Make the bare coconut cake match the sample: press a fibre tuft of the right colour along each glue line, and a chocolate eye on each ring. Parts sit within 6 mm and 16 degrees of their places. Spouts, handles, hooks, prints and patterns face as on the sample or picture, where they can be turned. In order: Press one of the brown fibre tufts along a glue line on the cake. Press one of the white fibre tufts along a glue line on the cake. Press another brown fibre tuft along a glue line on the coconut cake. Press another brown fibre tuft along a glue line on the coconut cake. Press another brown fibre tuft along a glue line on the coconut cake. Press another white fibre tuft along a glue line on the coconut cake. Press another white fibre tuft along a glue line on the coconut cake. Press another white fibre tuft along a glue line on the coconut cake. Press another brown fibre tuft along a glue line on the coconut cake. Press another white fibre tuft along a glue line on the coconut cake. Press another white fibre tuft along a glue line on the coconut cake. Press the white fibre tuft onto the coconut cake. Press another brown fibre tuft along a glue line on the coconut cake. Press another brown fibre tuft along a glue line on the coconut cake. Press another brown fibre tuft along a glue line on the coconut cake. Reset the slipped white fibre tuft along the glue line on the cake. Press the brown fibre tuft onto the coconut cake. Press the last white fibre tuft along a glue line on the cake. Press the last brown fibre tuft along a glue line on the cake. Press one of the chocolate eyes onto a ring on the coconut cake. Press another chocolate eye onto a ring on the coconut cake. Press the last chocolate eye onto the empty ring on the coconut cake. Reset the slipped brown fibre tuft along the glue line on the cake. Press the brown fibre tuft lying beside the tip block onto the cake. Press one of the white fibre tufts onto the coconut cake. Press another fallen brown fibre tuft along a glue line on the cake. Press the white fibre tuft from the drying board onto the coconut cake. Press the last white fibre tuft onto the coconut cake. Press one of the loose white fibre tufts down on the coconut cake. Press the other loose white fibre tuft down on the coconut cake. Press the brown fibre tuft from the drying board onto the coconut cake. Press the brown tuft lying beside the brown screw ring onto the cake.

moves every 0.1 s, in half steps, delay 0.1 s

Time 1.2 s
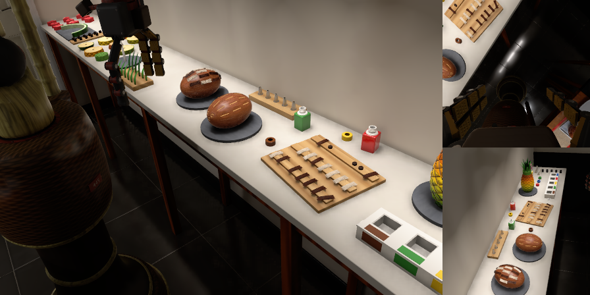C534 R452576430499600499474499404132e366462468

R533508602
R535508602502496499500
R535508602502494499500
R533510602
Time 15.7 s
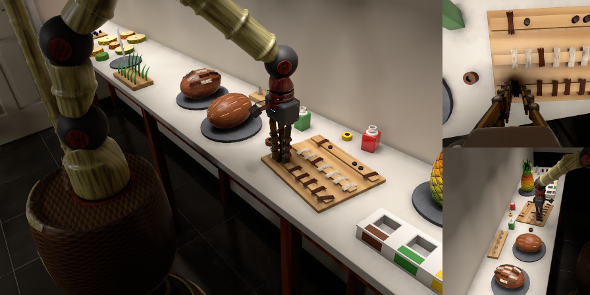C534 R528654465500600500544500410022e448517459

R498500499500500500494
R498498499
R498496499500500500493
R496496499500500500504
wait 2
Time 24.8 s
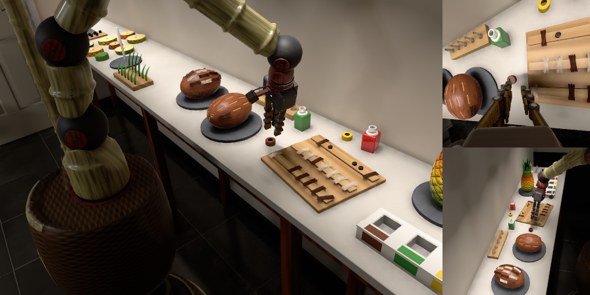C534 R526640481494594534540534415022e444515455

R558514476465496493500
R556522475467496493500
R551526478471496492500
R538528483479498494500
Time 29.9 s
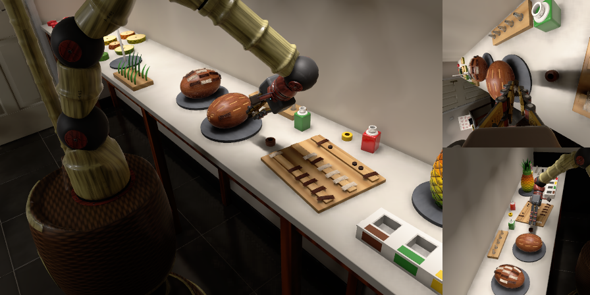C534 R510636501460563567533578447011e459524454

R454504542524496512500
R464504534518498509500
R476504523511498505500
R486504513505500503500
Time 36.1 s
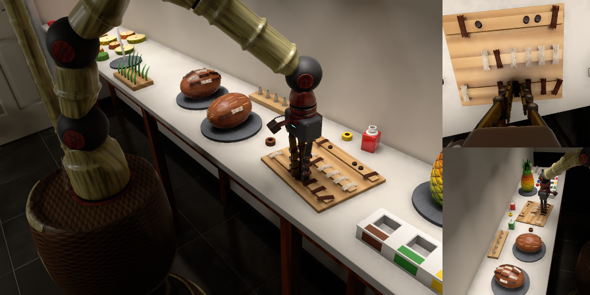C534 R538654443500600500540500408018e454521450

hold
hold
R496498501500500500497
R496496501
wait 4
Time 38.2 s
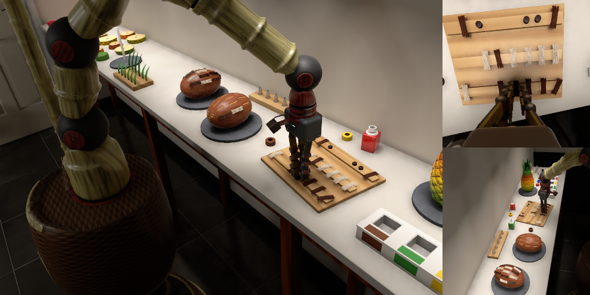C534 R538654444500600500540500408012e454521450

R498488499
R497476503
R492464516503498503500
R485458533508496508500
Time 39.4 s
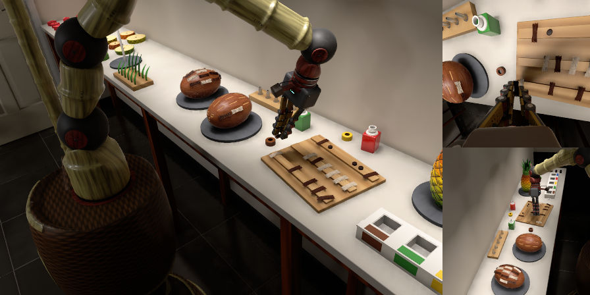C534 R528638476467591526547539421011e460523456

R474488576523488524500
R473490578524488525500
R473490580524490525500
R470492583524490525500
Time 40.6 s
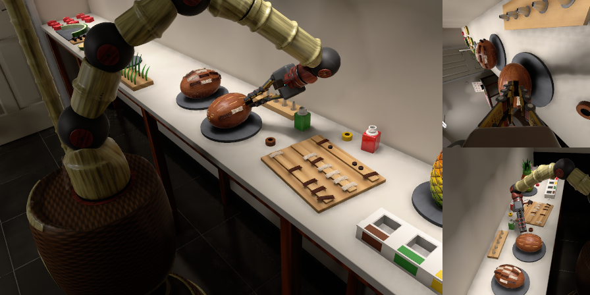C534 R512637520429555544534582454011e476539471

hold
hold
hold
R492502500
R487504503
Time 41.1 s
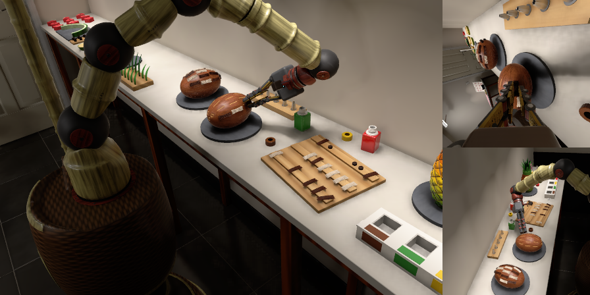C534 R511638521429555544534582454011e476538472

R487504503
R491500502
R491502502
hold
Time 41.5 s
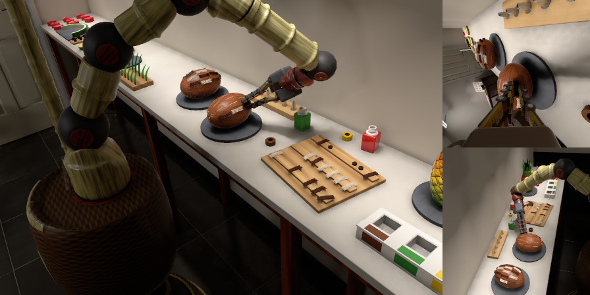C534 R510639521429555544534582454011e476538472

hold
R494500500
R494498500500500500507
hold
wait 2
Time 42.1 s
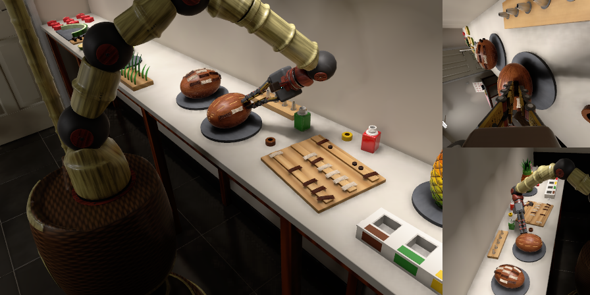C534 R510639521429555545534582454013e476538472

hold
R498498499
hold
hold
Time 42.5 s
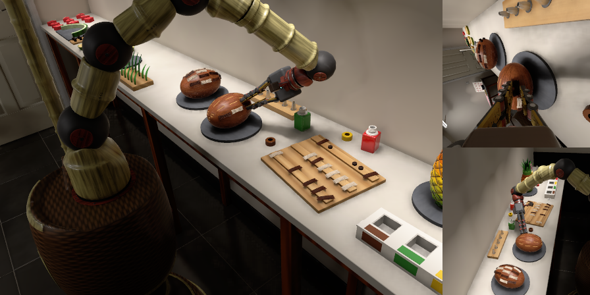C534 R510639521429555544534582454018e476538472

hold
R498496499
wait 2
R505492495
R513488489499500498500
R526484480495500495500
R536482472492502490504
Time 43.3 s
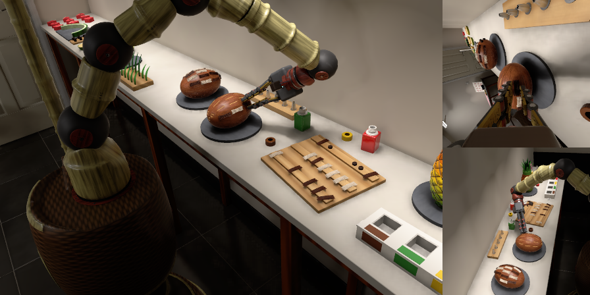C534 R512637520430556544535581453018e476538471

R547486463486506484500
R555490455481508478500
R560494454478510474500
R560498454478510472500
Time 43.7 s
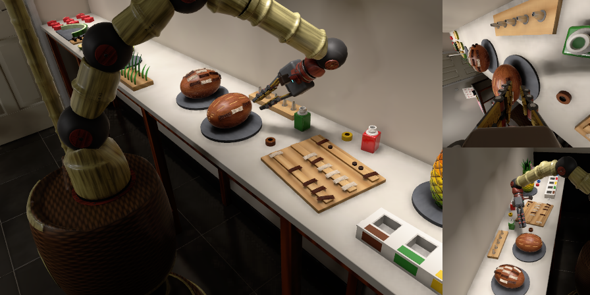C534 R521635512438567541541572444020e475536468

R555502455477510471500
R552506458477510471500
R550506459477508471500
R549508461474508473500
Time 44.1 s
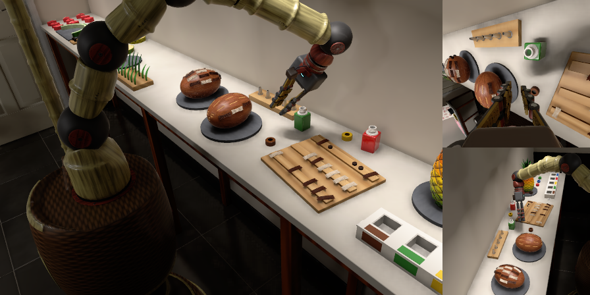C534 R534636502456584532549552430022e471531466

R549510461475510471500
R550514459475510471500
R552516458477510471500
R554520458477510471500
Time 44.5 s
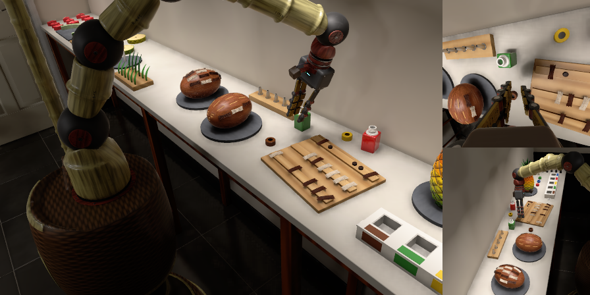C534 R547640492479596516552525418022e467528466

R552528460478508474500
R547532463479508476500
R534532472484506481500
R519528482489504487500
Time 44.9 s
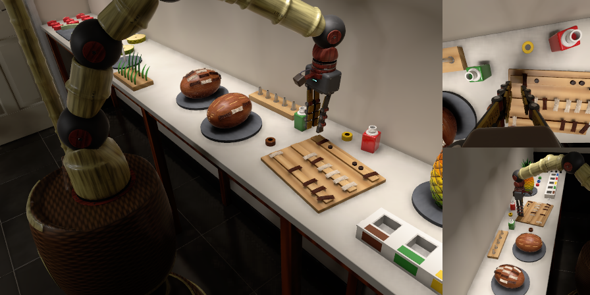C534 R558646484497600502549503413022e468529467

R508520492
R501510498497500497500
hold
hold
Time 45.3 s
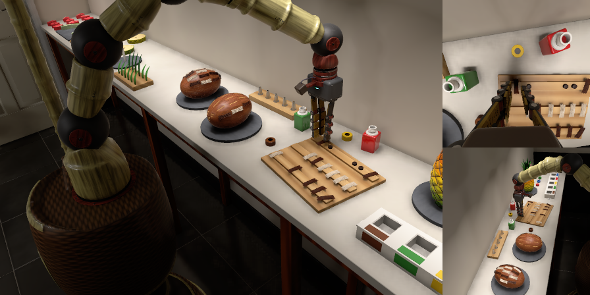C534 R561650482501600498548497412022e468530467

hold
R496510499501502498500
R497520497
R497520497
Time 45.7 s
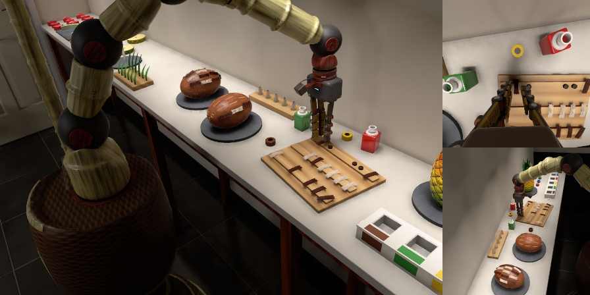C534 R560651482501600498548497412022e468530467

R498510499
hold
R498500499500500500500
hold
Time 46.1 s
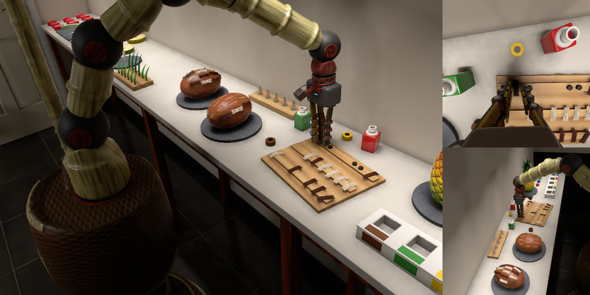C534 R560654482502600498548497412022e469532467

hold
R498498499500500500494
hold
R498496499
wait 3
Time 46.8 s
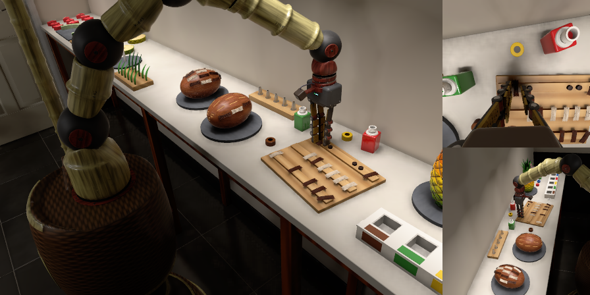C534 R560654482501600498548497412020e469532467

hold
hold
R498496499500500500493
hold
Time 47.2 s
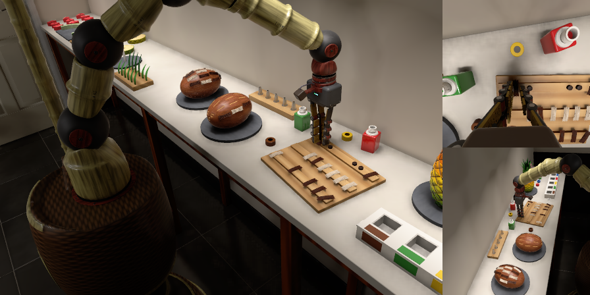C534 R560654482501600498548497412013e469532467

hold
hold
R496492501
R496482501
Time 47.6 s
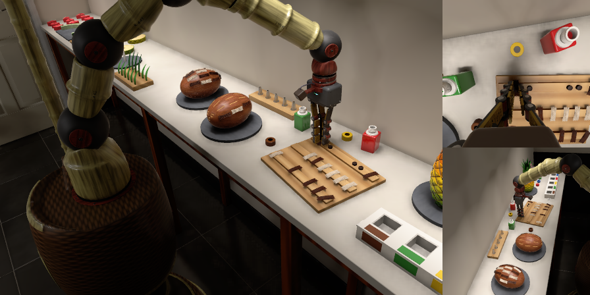C534 R560654482501600498548497412011e469531467

R491468504502500501500
R479458509506500502500
R458452518509498504500
R437448527514496508500
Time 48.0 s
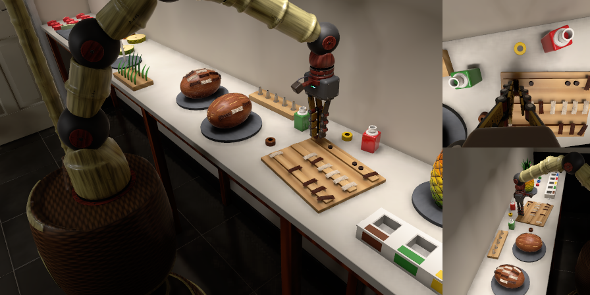C534 R556646484500600502548502412011e464527466

R422452536518496511500
R415456540522496512500
R408460542525496515500
R406462542527496515500
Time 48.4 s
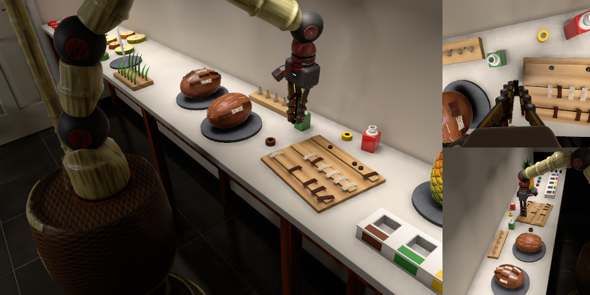C534 R538637493492598517550519415011e452519464

R406466544527496515500
R406470544527496515500
R405474546525496517500
R405476546525496515500
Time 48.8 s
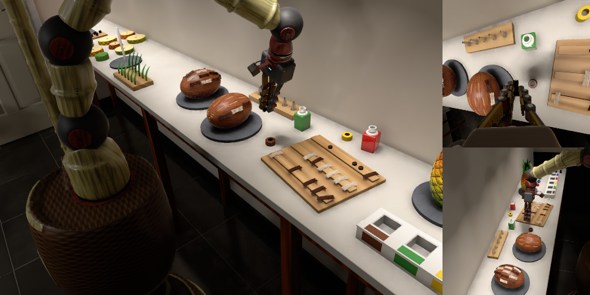C534 R518630502481592534549539422011e441513462

R409482547523496514500
R418490545520496511500
R435500537514496508500
R456508528509498506500
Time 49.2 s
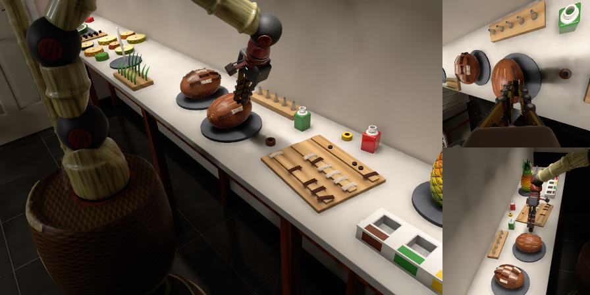C534 R502628511475585546548552429011e435511462

R475510518505498505500
R489506510503498503500
R495502503
hold
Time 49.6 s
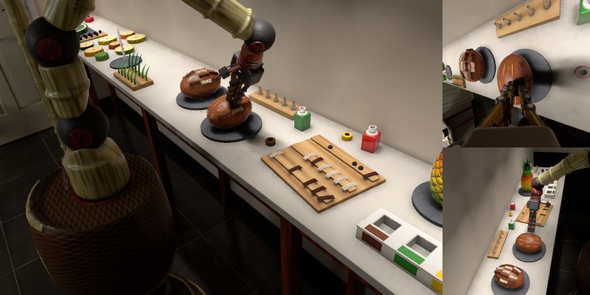C534 R498631515472583548547555431011e434512463

hold
hold
hold
R498504501
R497512503
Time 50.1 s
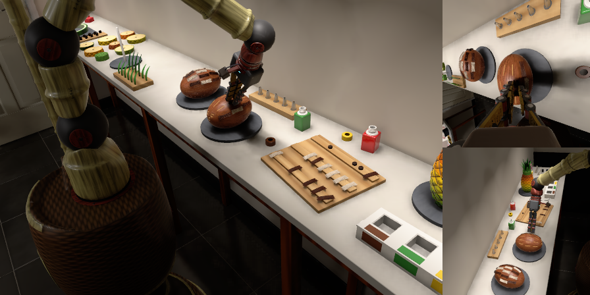C534 R497631515472583548547556432011e434512463

R497512503
R497506503
hold
hold
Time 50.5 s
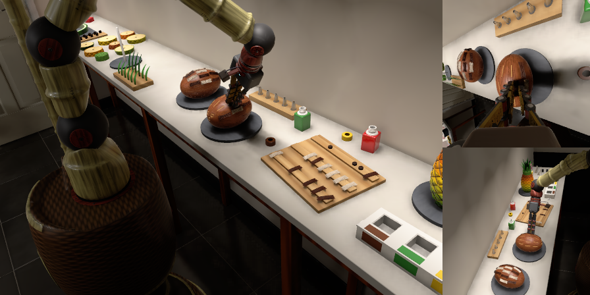C534 R497633516472583548547556432011e435512463

hold
R496498499500500500507
hold
hold
hold
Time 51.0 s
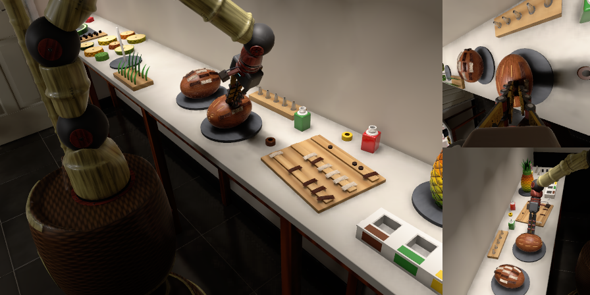C534 R497633516472583548547556431013e435512463

hold
hold
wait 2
R501496498
hold
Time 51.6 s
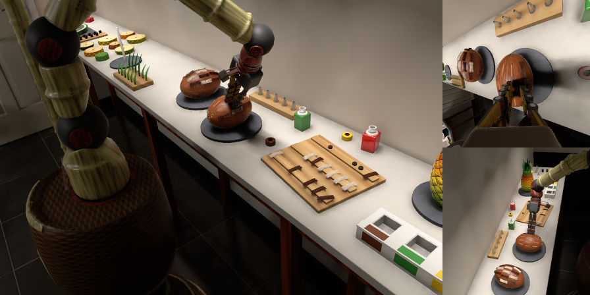C534 R497633516472583548547556432018e435512463

hold
hold
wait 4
R502490492
R506480485
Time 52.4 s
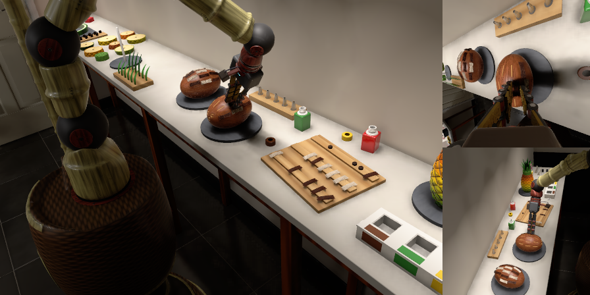C534 R497632515472583548547556431018e435512463

R513476472498500499500
R519478459495502497504
R532486442489502495500
R542494426486502492500
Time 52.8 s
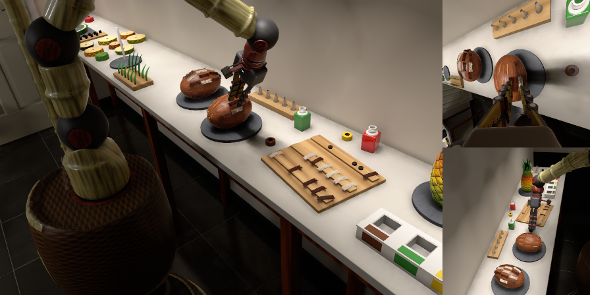C534 R501629509474585546547553430018e434511461

R549506414480504489500
R551514406476506488500
R552518404474506487500
R553522406472506487500
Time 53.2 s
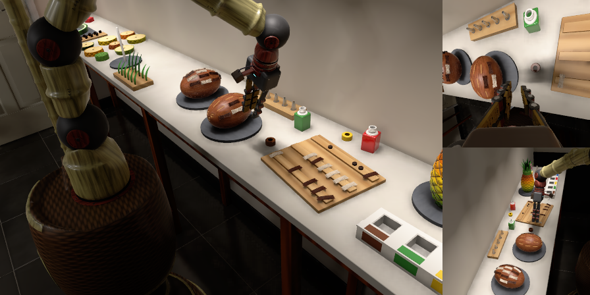C534 R513631487483593532548536420022e436511458

R553526406471506486500
R553530408471504484500
R550532410473504485500
R550536412474506487500
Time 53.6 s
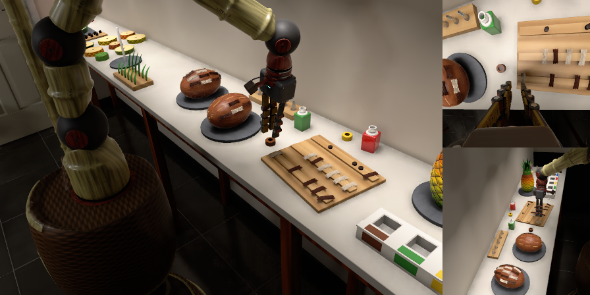C534 R525638467493599513548515413022e441513456

R545540421478504488500
R538542433482504489500
R525536453487502493500
R513528472491502496500
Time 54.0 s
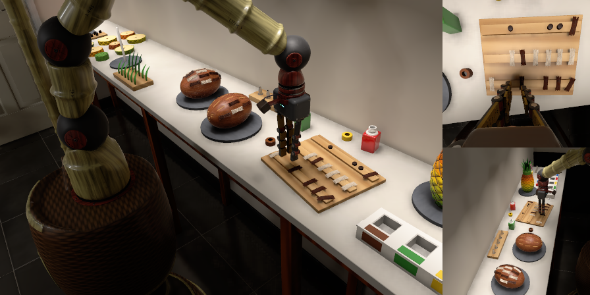C534 R533647453499600501546502411022e448517454

R505518489
R499510498497500497500
hold
hold
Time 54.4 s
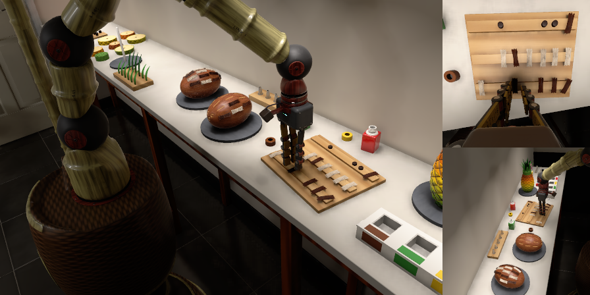C534 R534650451501600499545499411022e449518454

hold
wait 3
R497496503
hold
hold
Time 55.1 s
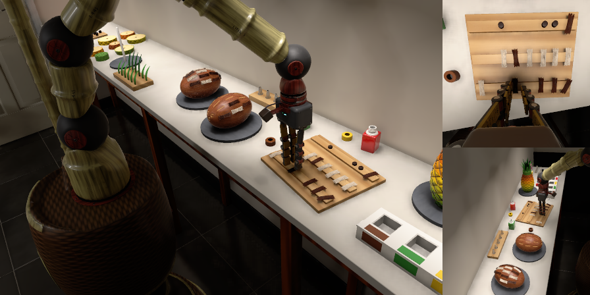C534 R534650452501600499545498411022e449518454

hold
R497508505500498500500
R497518510500496500500
R496518507
